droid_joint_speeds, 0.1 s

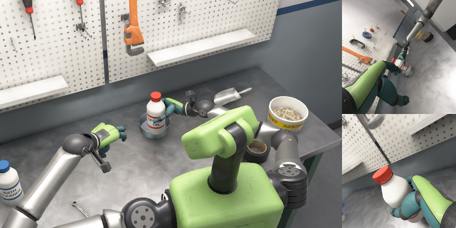R joints 65 32 -71 86 81 -24 61, 645 39 1057, -8 90 -42, 100 9 -1, 67, tips 15 10 124, 21 98 126, 4 87 126, -13 90 122, -27 90 108. L joints 123 97 -101 139 105 -49 -17, 385 246 1183, 40 -14 -91, -48 81 -34, 70, tips 15 -4 124, 23 -89 126, 6 -89 125, -10 -40 66, -21 -39 59. Camera -570 366 2199, 70 -23 -67, -27 -96 5

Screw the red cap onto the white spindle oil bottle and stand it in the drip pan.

[-0.03, -0.44, 0.36, -0.98, 0.97, -0.29, -1.36, 0.45, 0.000, 0.000, 0.000, 0.000, 0.000, 0.000, 0.000, 0.000, 0.000, 0.000, 0.000, 0.000, 0.000, 0.000, 0.000, 0.00, 0.00, 0.00, -0.01, 0.00, 0.00, -0.01, 0.27, 0.000, 0.000, 0.000, 0.000, 0.000, 0.000, 0.000, 0.000, 0.000, 0.000, 0.000, 0.000, 0.000, 0.000, 0.000]
